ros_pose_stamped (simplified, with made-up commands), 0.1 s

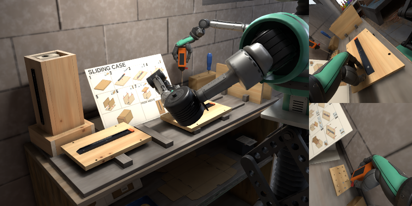R 675 -210 1045, 5 1 -100, 85 53 5, 37, tips 15 19 124, 21 71 125, 4 71 126, -13 71 121, -28 67 109. L 460 90 892, 0 -5 -100, 6 100 -5, 9, tips 15 -29 124, 15 -64 125, 6 -44 74, -10 -40 66, -21 -39 60. Base. Camera -309 1041 1454, 64 -67 -38, -73 -68 -3
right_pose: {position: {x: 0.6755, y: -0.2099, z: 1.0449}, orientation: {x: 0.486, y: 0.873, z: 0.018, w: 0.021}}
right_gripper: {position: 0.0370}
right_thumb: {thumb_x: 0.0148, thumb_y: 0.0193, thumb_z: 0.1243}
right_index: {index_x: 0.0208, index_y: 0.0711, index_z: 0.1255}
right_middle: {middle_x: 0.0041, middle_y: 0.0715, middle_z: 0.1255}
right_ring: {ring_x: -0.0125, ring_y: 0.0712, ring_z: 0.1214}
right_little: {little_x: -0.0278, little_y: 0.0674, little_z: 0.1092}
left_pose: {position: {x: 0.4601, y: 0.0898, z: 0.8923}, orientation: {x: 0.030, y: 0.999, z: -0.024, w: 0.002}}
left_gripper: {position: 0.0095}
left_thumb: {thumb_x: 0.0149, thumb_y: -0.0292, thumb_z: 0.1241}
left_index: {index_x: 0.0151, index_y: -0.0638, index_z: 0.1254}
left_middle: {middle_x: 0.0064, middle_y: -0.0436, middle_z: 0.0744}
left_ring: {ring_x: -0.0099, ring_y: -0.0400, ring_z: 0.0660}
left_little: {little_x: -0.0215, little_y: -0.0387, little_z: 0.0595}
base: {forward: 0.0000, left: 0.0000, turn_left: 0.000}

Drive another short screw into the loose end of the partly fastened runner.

right_pose: {position: {x: 0.6777, y: -0.2096, z: 1.0425}, orientation: {x: 0.505, y: 0.863, z: 0.017, w: 0.017}}
right_gripper: {position: 0.0220}
right_thumb: {thumb_x: 0.0147, thumb_y: 0.0384, thumb_z: 0.1203}
right_index: {index_x: 0.0209, index_y: 0.0606, index_z: 0.1236}
right_middle: {middle_x: 0.0042, middle_y: 0.0663, middle_z: 0.1243}
right_ring: {ring_x: -0.0125, ring_y: 0.0681, ring_z: 0.1205}
right_little: {little_x: -0.0277, little_y: 0.0677, little_z: 0.1091}
left_pose: {position: {x: 0.4602, y: 0.0899, z: 0.8832}, orientation: {x: 0.030, y: 0.999, z: -0.027, w: 0.001}}
left_gripper: {position: 0.0101}
left_thumb: {thumb_x: 0.0114, thumb_y: -0.0286, thumb_z: 0.1248}
left_index: {index_x: 0.0145, index_y: -0.0644, index_z: 0.1248}
left_middle: {middle_x: 0.0063, middle_y: -0.0434, middle_z: 0.0736}
left_little: {little_x: -0.0212, little_y: -0.0386, little_z: 0.0594}
base: {forward: -0.0001, left: 0.0000, turn_left: 0.000}
